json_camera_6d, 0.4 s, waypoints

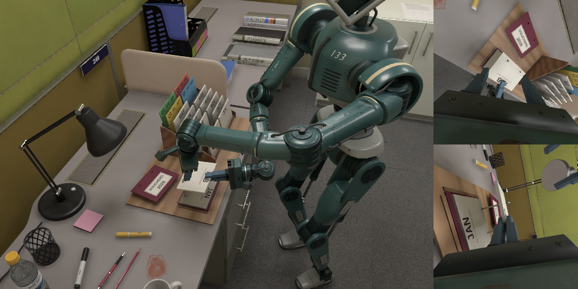R -29 117 1282, -99 11 3, -11 -76 -64, 5. L -103 72 1146, -15 50 86, -22 -86 46, 70. Base. Camera 1047, -2 -74 -67
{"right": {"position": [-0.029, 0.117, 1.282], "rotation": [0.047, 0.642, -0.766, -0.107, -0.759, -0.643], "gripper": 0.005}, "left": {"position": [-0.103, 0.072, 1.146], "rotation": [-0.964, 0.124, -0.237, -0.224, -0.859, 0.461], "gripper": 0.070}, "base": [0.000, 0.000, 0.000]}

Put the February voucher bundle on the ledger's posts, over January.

{"right": {"position": [-0.029, 0.131, 1.296], "rotation": [0.044, 0.633, -0.773, -0.148, -0.761, -0.631], "gripper": 0.000}, "left": {"position": [-0.103, 0.072, 1.146], "rotation": [-0.964, 0.124, -0.237, -0.224, -0.859, 0.461], "gripper": 0.070}, "base": [0.000, 0.000, 0.000]}
